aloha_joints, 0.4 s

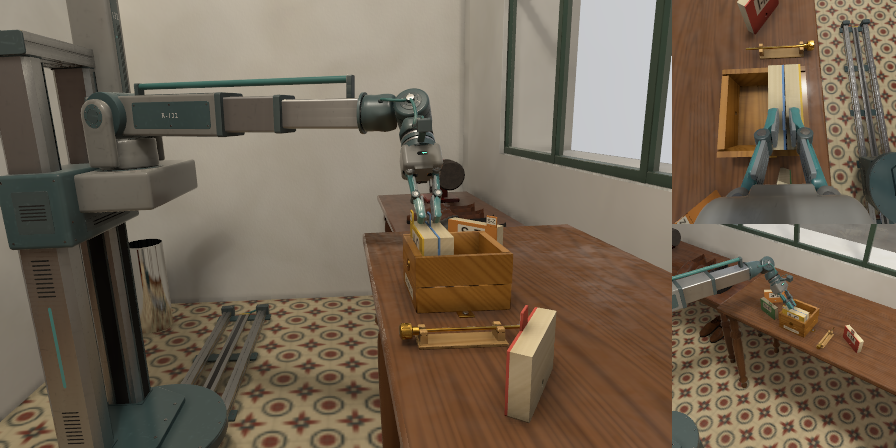R joints 20 88 118 152 -40 -75 -103, 740 -394 921, 1 -66 -75, -100 0 -1, 13. Torso joints 630. Camera 596 -1184 1090, -2 97 -22, 100 1 -5
[0.341, 1.533, 0.118, 0.152, -0.693, -1.311, -1.804, 0.14, 0.630]

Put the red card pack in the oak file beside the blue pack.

[0.390, 1.562, 0.138, 0.171, -0.704, -1.350, -1.760, 0.14, 0.630]
